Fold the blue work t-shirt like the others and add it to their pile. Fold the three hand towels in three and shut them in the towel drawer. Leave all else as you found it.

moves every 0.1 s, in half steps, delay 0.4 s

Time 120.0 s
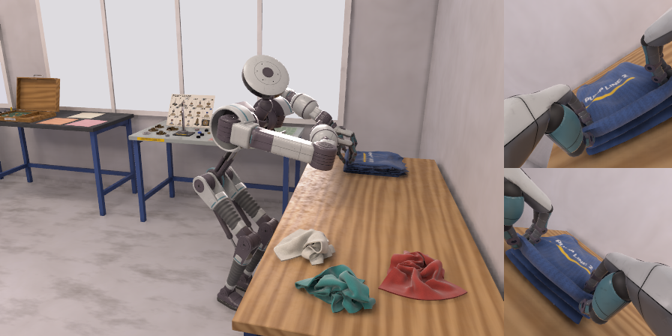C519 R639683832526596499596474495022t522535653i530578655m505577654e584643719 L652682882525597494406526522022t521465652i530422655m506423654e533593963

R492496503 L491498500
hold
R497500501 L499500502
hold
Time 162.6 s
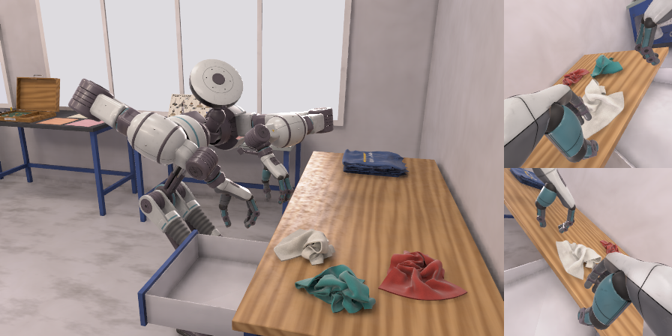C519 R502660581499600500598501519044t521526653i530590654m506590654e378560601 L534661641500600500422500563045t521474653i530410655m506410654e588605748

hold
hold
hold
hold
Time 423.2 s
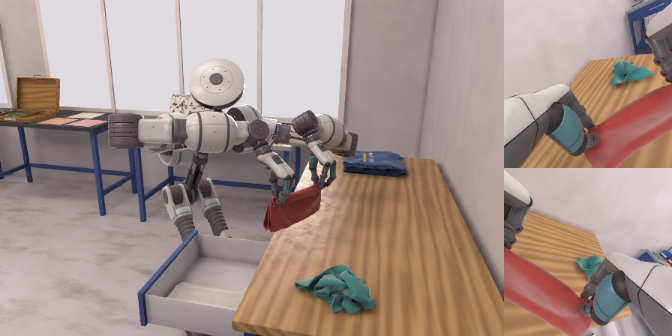C519 R523647595500600501564500424003t518537653i530560654m503561654e397583589 L565647631500600501436499577003t524463654i529439654m504442654e613635742

B500501440
Lm503508495 B500501447
B500501455
L500500500500500500500 B499501463
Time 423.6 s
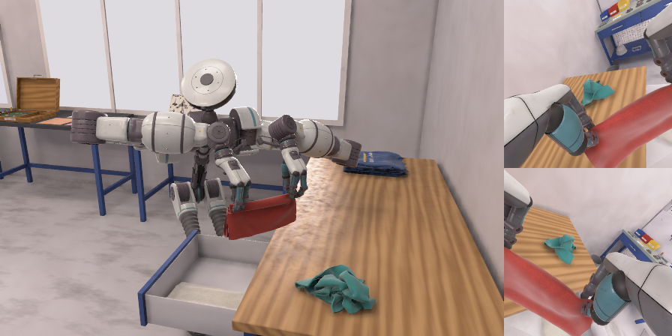C519 R482647580500600501543500410003t517537653i530559654m503561655e354583607 L531647604500600501457499590002t526463654i529438655m504443653e605635694

B499501471
B500500480
B500500490
hold
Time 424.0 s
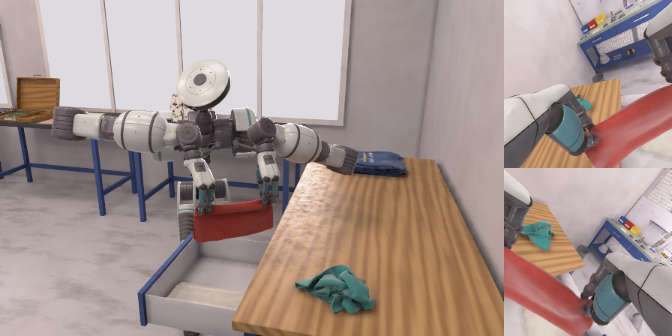C519 R457647576500600501530500405003t516537652i530559654m503561655e335583621 L510647592500600501470499595003t526463654i529438655m507442653e595635671

hold
hold
hold
hold
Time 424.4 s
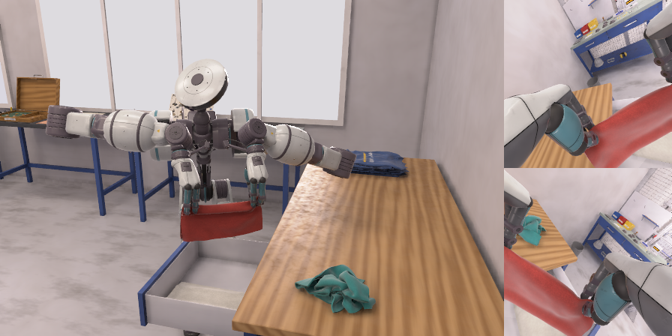C519 R451647575500600501527500404002t516537652i530559654m503561655e330583626 L504647590500600501474499596003t527463654i529438655m507442653e592635666

hold
hold
hold
hold
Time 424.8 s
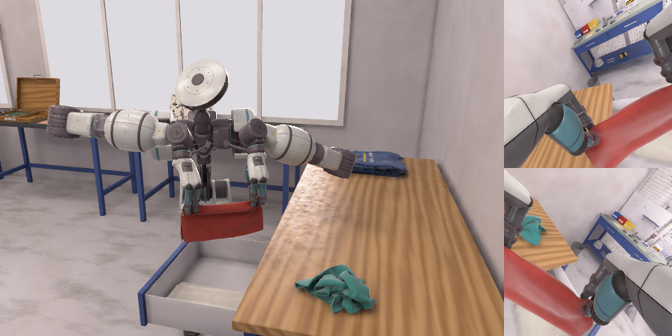C519 R451647575500600500527500404002t516537652i530559654m503561655e331583625 L504647590500600500474500596003t527463654i529438655m507442653e592635666

hold
R500500500
hold
hold
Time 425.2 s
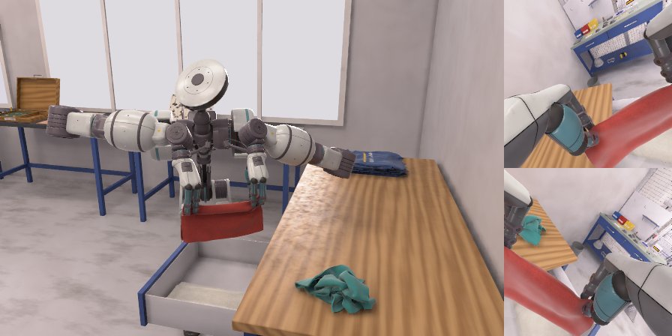C519 R451647575500600500527500404002t516537652i530559654m503561655e331583625 L504647590500600501474500596003t527463654i529438655m507442653e592635666

hold
R496500509500504500500 L498500499500504500500
R491502520500510500500 L495502497500510500500
R485504533500516500500 L490504498500514500500
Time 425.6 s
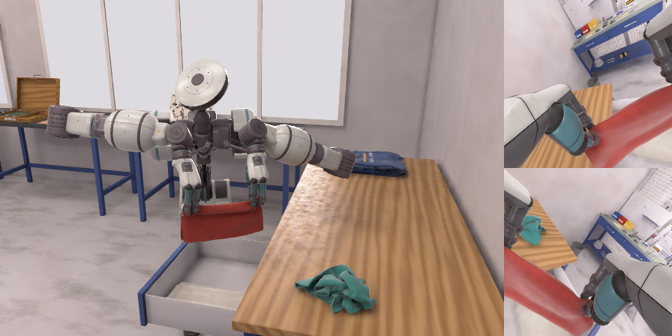C519 R451647575500600500527500404002t516537652i530559654m503561655e331583625 L504647590500600501474500596003t527463654i529438655m507442653e592635666

R481506540499520502500 L487506499500520500500
R480512548499524502500e500488504 L486512498500526500500
R479520554500530500500e505486503 L485520495499528502500
R479524550499532502500e508490497 L485524495499530502500
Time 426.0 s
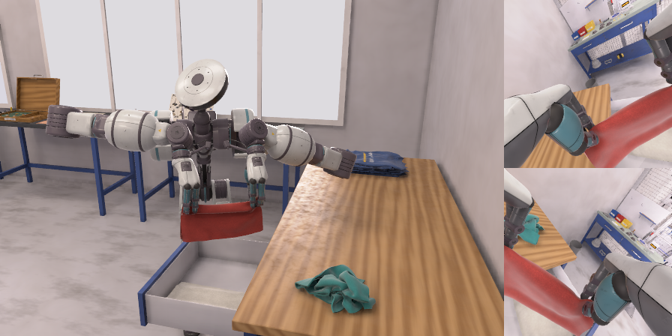C519 R450647578500600500522500402002t516537652i530559654m503561655e330583626 L503647590500600501478499598002t527463654i529438655m507442653e592636666

R482528543501530503500e515494492 L485528495499530502500
R485534537501524503500e516500490 L486534496499524502500
R487542533501518503500e512508488 L486542496500518500500
R487552532501514503500e511516485 L484552497500516500500
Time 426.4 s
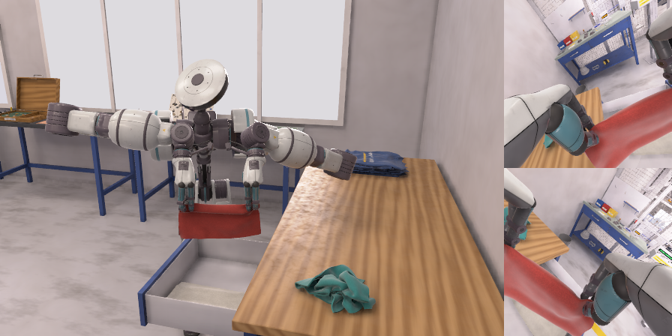C519 R445650589501600500502500400002t515537652i530558654m503561655e329581627 L500650589500600501497499600002t527463654i529438655m507442653e593638668

R489558528501514503500e517520482 L485560495499514502500
R492562521502514501500e520526481 L488566497499514502500
R494564517502514501500e518528480 L493566497500514500500m500508495
R496564509e517532482 L495564496500510500500
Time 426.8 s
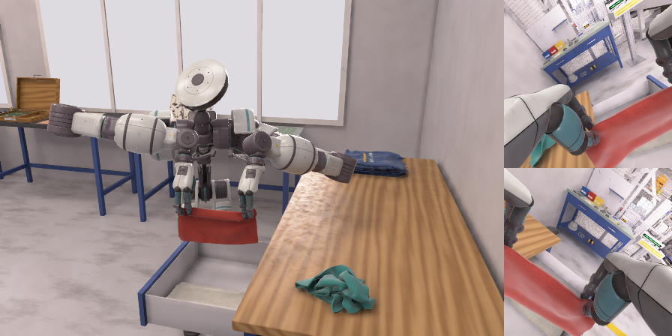C519 R442659597500600499485499401002t515538652i530558653m503562655e332582625 L496658588501600500515500599002t528463654i529438655m507443653e594642670

R496562503499504502500e515532483 L497564496
R498562499e512536484 L499564497
R499562497500502500500e507536486 L501564498
R497564496e506538487 L501566498
